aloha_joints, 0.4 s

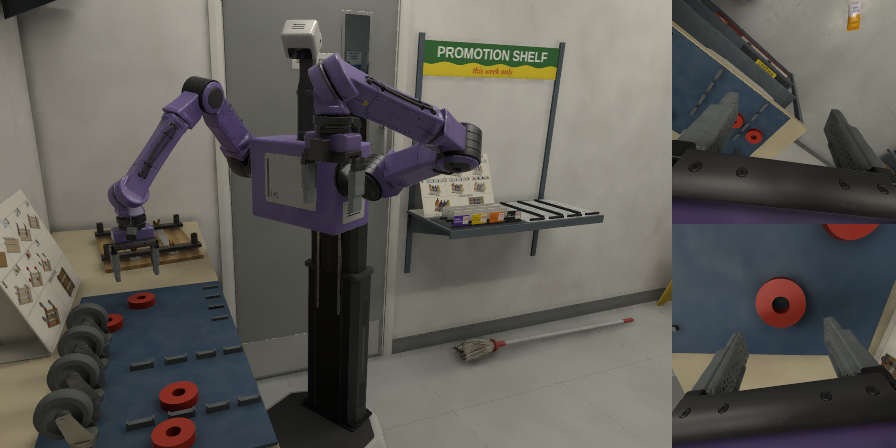R joints 141 -12 1 100 25 -48 121, 513 -181 90, 0 -1 -100, 94 -33 0, 82. L joints 152 68 55 97 58 142 151, 437 393 357, 0 0 -100, 0 100 0, 94. Torso joints 778. Base. Camera 1098 906 550, -77 -58 -27, -61 79 2
[2.646, 1.192, 0.952, 1.701, 1.006, 2.485, 2.632, 1.00, 2.452, -0.218, 0.025, 1.737, 0.442, -0.834, 2.118, 0.87, 0.778, 0.000, 0.000, 0.000]

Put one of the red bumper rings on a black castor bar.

[2.646, 1.194, 0.952, 1.703, 1.006, 2.485, 2.632, 1.00, 2.387, -0.214, 0.056, 1.685, 0.398, -0.812, 2.148, 0.87, 0.779, 0.000, 0.000, 0.000]
